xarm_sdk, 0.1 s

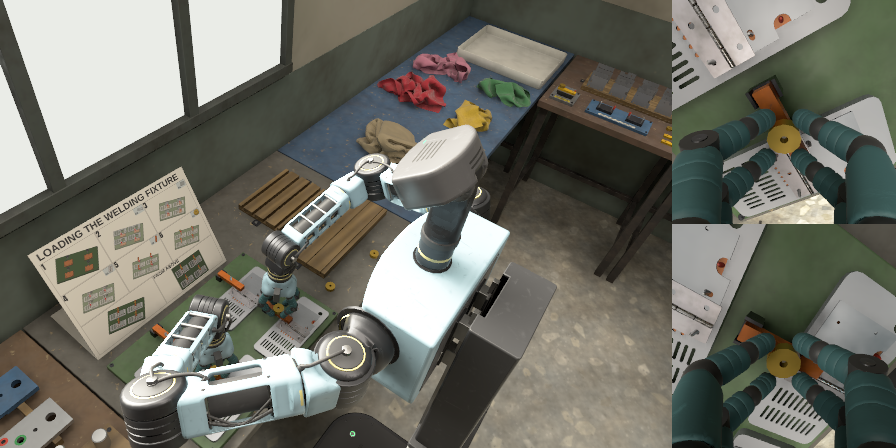R 386 -4 37, 0 0 -100, -86 -51 0, 12, tips 19 -14 131, 19 14 131, -19 14 131, -19 -15 131. L 387 221 38, 0 0 -100, -47 -88 0, 12, tips 19 14 131, 19 -14 131, -19 -15 131, -19 14 131. Base. Camera -96 626 1139, 35 -62 -70, -81 -57 10
right.set_servo_cartesian([386.4, -4.3, 36.6, 179.8, 0.0, -59.2])
right.set_gripper_position(94)
right.move_thumb(18.6, -14.2, 131.3)
right.move_index(18.6, 14.4, 131.2)
right.move_middle(-18.6, 14.2, 131.2)
right.move_ring(-18.6, -14.5, 130.9)
left.set_servo_cartesian([386.6, 221.4, 37.6, 179.8, 0.2, -27.9])
left.set_gripper_position(93)
left.move_thumb(18.8, 14.1, 130.9)
left.move_index(18.6, -14.3, 130.8)
left.move_middle(-18.6, -14.7, 130.9)
left.move_ring(-18.6, 13.8, 130.9)
base.move(0.0, 0.0, 0.0)

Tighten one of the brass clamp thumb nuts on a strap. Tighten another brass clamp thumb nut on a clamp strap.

right.set_servo_cartesian([386.4, -4.1, 36.8, 179.8, 0.0, -18.7])
right.set_gripper_position(91)
right.move_thumb(18.7, -14.0, 131.2)
right.move_index(18.6, 14.7, 131.6)
right.move_middle(-18.6, 14.3, 131.2)
right.move_ring(-18.6, -15.0, 130.9)
left.set_servo_cartesian([387.0, 221.6, 37.3, 180.1, 0.0, 13.1])
left.set_gripper_position(92)
left.move_thumb(18.9, 14.7, 131.0)
left.move_index(18.6, -14.7, 130.9)
left.move_middle(-18.6, -15.1, 131.2)
left.move_ring(-18.6, 14.0, 131.7)
base.move(0.2, -0.1, 0.0)
